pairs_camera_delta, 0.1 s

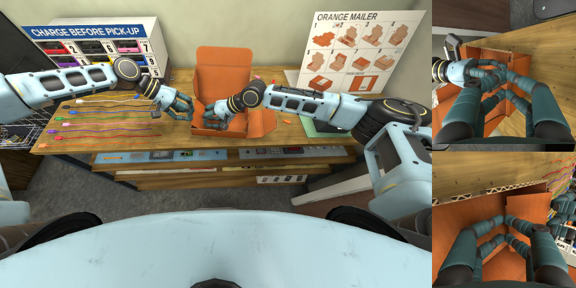R -33 -96 592, -66 25 70, -73 -44 -53, 0, tips 18 -8 129, 19 7 128, -19 7 129, -19 -7 128. L -94 -112 536, 71 38 59, -70 30 65, 0, tips 19 9 129, 19 -1 129, -19 -2 129, -19 8 129. Base. Camera 1351, 0 -48 -88

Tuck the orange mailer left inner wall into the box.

R: position x=+0 y=+2 z=+5 rotation rx=+0.1 ry=+0.4 rz=+0.0 thumb thumb_x=+0 thumb_y=+2 thumb_z=-1 index index_x=+0 index_y=-5 index_z=-1 middle middle_x=+0 middle_y=-6 middle_z=-2 ring ring_x=+0 ring_y=+5 ring_z=-2 | L: position x=+3 y=-1 z=-2 rotation rx=+0.0 ry=-0.1 rz=+0.1 thumb thumb_x=+0 thumb_y=-19 thumb_z=-9 index index_x=+0 index_y=+27 index_z=-19 middle middle_x=+0 middle_y=+28 middle_z=-19 ring ring_x=+0 ring_y=-31 ring_z=-19 | base forward=+0 left=+0 turn_left=+0.0
